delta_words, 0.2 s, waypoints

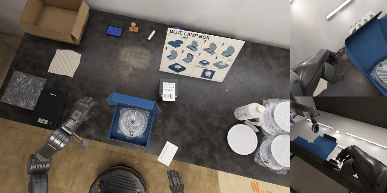R 146 1110 -204, -27 31 91, -9 -95 29, 30, tips 15 24 124, 21 69 125, 4 69 125, -13 69 121, -27 72 109. L -254 865 144, 22 91 36, -35 42 -84, 40, tips 15 -19 124, 21 -74 126, 4 -74 126, -13 -75 121, -28 -77 109. Base. Camera 1113, 0 97 23, 100 0 0

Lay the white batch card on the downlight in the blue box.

R left 2 away 8 tipaway 0 close 7t500506500i500496500m500497500r500496500l500496500 L right 0 open 1t500500500i500500500m500500500l500501500 B500500500
